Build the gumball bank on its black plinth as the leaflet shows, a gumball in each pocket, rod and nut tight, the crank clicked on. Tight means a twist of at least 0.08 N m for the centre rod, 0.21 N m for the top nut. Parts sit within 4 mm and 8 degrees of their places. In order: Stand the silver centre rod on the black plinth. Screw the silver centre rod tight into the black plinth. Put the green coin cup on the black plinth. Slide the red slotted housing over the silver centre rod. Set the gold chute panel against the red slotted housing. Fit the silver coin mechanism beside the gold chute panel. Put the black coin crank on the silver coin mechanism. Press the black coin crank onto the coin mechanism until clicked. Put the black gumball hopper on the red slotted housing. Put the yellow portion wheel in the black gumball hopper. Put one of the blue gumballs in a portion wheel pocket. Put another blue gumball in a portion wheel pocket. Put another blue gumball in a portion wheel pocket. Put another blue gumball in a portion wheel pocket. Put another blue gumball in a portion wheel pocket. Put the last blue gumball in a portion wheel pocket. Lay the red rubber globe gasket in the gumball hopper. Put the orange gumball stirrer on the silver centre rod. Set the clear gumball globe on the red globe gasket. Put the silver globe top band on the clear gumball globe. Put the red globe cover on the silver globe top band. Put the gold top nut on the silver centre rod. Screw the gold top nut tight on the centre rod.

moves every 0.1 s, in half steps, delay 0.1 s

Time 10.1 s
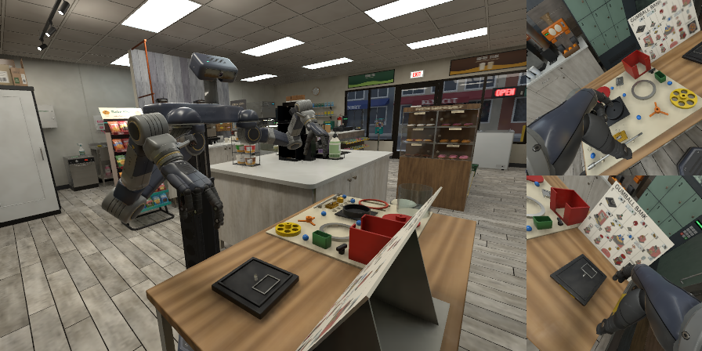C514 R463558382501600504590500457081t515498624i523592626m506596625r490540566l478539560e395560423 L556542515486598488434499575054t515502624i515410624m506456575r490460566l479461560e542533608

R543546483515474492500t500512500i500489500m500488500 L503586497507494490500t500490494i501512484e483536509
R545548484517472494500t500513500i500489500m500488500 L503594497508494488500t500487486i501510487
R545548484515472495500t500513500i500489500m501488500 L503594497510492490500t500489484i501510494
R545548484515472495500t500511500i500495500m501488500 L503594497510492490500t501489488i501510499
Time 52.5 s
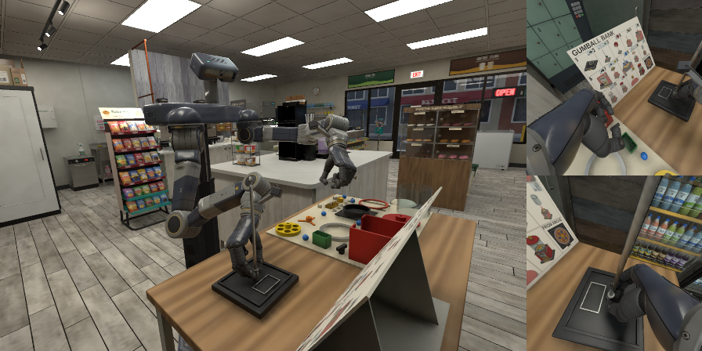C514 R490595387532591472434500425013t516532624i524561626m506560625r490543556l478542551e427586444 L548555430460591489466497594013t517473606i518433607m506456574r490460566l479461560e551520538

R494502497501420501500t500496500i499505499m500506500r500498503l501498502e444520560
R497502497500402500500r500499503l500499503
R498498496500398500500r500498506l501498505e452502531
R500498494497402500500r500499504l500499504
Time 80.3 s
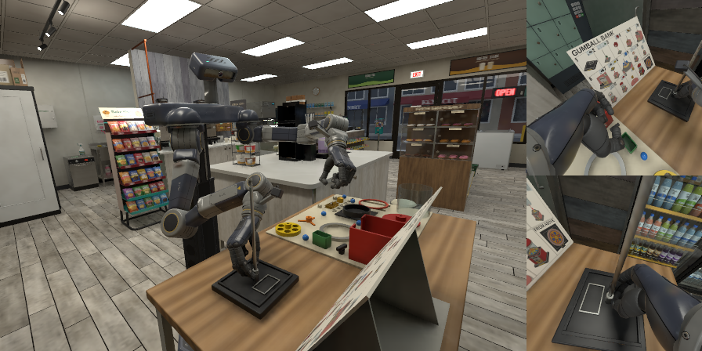C514 R490595387528590468424500435000t507544621i524560626m506556625r490543556l478541551e428582437 L548555430460591489466497594013t517473606i518433607m506456574r490460566l479461560e551520538

Rt501495500i500503500m500503500
Rt504487502i500507499m500510500r500498502l500499501
Rt507481503i500511499m500515500r500499504l500499503
Rt506486502i499507499r500497505l501497504
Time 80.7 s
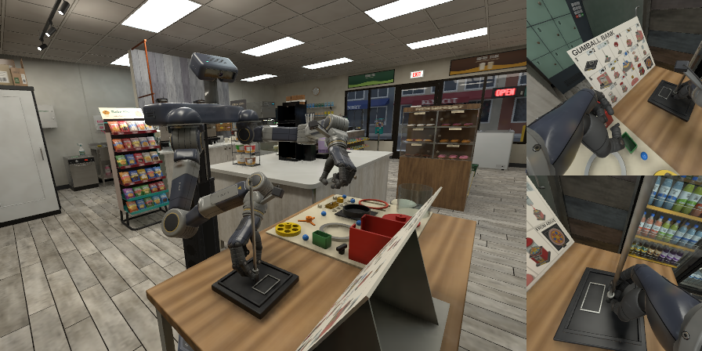C514 R491595387528590468424500435015t509534622i524566625m506563625r490542557l478541552e429582437 L548555430460591489466497594013t517473606i518433607m506456574r490460566l479461560e551520538

Rt504493501i499503500m500505500r500499506l501499505
Rm500500501
Ri500499501r500501503l500500502
Ri500499500r500500502l500500502
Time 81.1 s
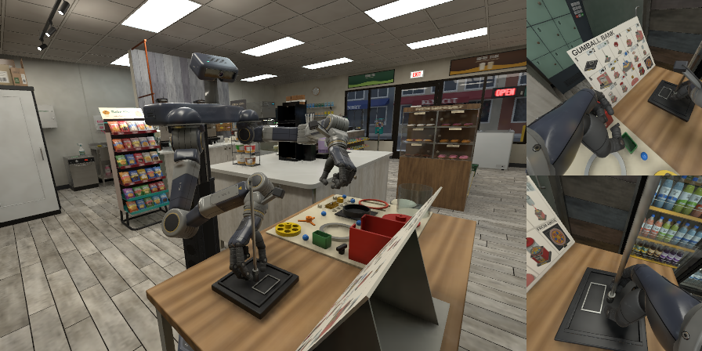C514 R491595387528590468424500435032t514524624i524571625m506571625r490540563l479539557e429582437 L548555430460591489466497594013t517473606i518433607m506456574r490460566l479461560e551520538

Rm500499500r500500502
Rl500500502
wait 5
R499498501
hold
hold
Rm500499500
R499496501500498500500t501502500i500499500m500498499
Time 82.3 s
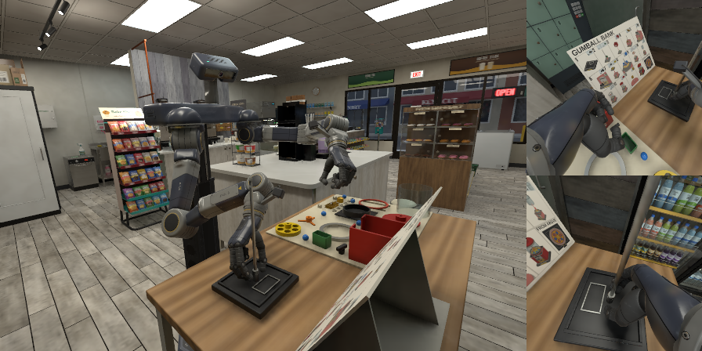C514 R491595387528591468424500435031t515524624i524570625m506570625r490541566l478539560e429582437 L548555430460591489466497594013t517473606i518433607m506456574r490460566l479461560e551520538

R499496501500496500500t501507499i500497500m500496499r500500498l501501498
R499496501500494500500t500501500i500499500m500499500r500499500l501500500
R499498501500488500500t500498500m500501500r500500501
R499498501500468500500t500496501m500502501
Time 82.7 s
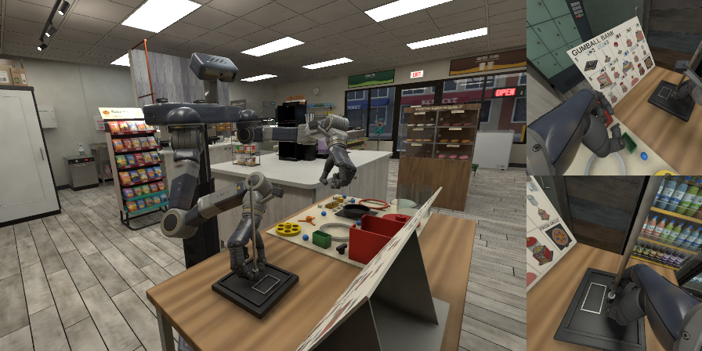C514 R491595387529591470428500430027t515526624i524569625m506568625r490540565l479539559e427582437 L548555430460591489466497594013t517473606i518433607m506456574r490460566l479461560e551520538

R496498499500446500500e445514533
R494498497501432499500
R494498497501426499500e435508540
R497498497499426499500
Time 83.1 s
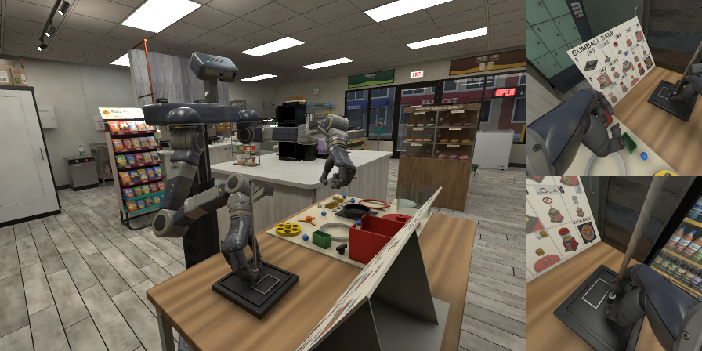C514 R491595387540591488469501405030t515524624i524569625m506569626r490540566l479539559e414585446 L548555430460591489466497594013t517473606i518433607m506456574r490460566l479461560e551520538

R498498496499432499500e445490512
R499498499499458499500
R497498500500484500500
hold
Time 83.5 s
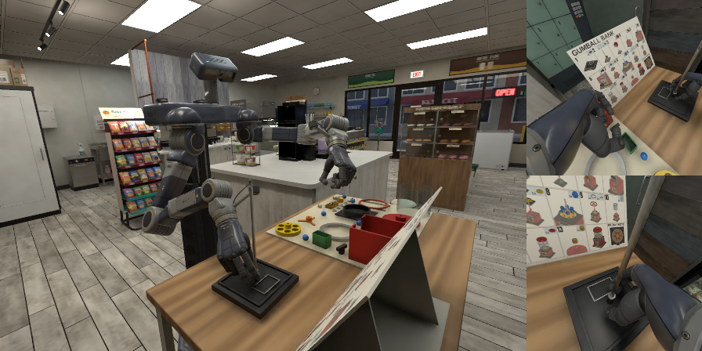C514 R491595386542591501502500400030t515524624i524569625m506569626r490540566l479539560e406584447 L548555430460591489466497594013t517473606i518433607m506456574r490460566l479461560e551520538

hold
R499498504499504499500t500505500i500497500m500495500
Rt500506500i500496500m500494500
R499500504500504500500i500496500m500494500
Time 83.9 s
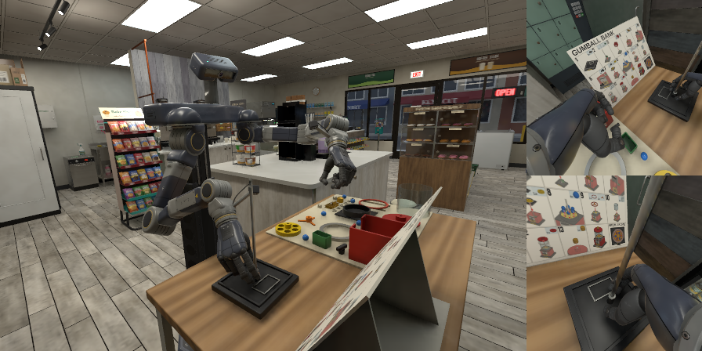C514 R491595386543590500500500400023t515528624i524567625m506565626r490540566l479539560e406584448 L548555430460591489466497594013t517473606i518433607m506456574r490460566l479461560e551520538

R499500504500506500500t500505500i500496500m500494500
R499498504500510500500t500504500i500496500m500494500
R500498506500514500500t500504500i500496500m500494499
R500498506500526500500t500505500i500496500m500499499
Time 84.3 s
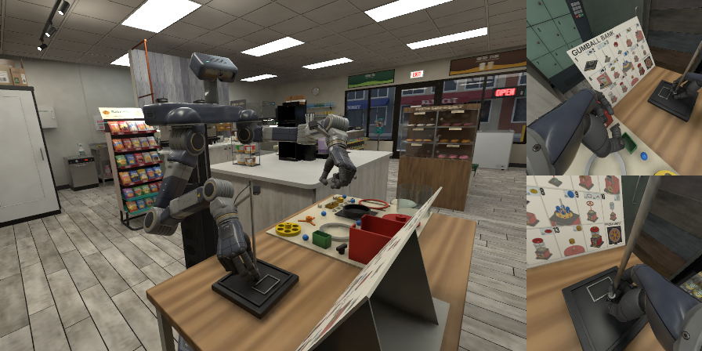C514 R490595387542591497493500400013t515533624i524562625m506560626r490540566l479539560e408585448 L548555430460591489466497594013t517473606i518433607m506456574r490460566l479461560e551520538

R502498507500542500500t500505500i500495500
R503498508500558500500t500501500i500499500m500499500e546500472
R503500508500572500500t501504498i499498499m500496499r500500499e558490456
R503500508500578500500t501508497i499496498m500493498r500500497l500500498e573484445
